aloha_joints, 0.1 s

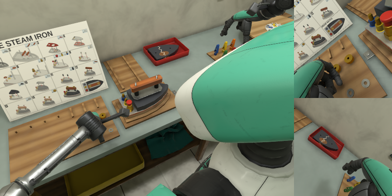R joints 99 112 -57 130 91 -80 32, 381 -419 242, 1 0 -100, 98 -20 1, 96, tips 15 -12 123, 24 106 124, 6 106 125, -10 40 66, -21 40 59. L joints 111 60 -111 126 50 -59 69, 497 146 25, 0 0 -100, -98 19 0, 16, tips 17 -25 106, 17 -67 107, 6 -44 74, -10 -40 66, -22 -39 60. Torso joints 174. Base. Camera 73 240 655, 53 -40 -75, -63 -78 -2
[1.934, 1.040, -1.936, 2.203, 0.872, -1.032, 1.212, 0.17, 0.017, -0.025, 0.106, 0.017, -0.067, 0.107, 0.006, -0.044, 0.074, -0.010, -0.040, 0.066, -0.022, -0.039, 0.060, 1.725, 1.958, -0.989, 2.270, 1.588, -1.396, 0.558, 1.00, 0.015, -0.012, 0.123, 0.024, 0.106, 0.124, 0.006, 0.106, 0.125, -0.010, 0.040, 0.066, -0.021, 0.040, 0.059, 0.174, 0.000, 0.000, 0.000]

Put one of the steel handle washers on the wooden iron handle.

[1.927, 1.038, -1.937, 2.201, 0.860, -1.029, 1.218, 0.17, 0.017, -0.025, 0.106, 0.017, -0.069, 0.107, 0.007, -0.044, 0.075, -0.010, -0.040, 0.065, -0.021, -0.039, 0.060, 1.724, 1.958, -0.990, 2.270, 1.588, -1.396, 0.558, 1.00, 0.015, -0.013, 0.123, 0.024, 0.106, 0.124, 0.006, 0.107, 0.125, -0.010, 0.040, 0.066, -0.021, 0.040, 0.059, 0.174, 0.000, 0.000, 0.000]
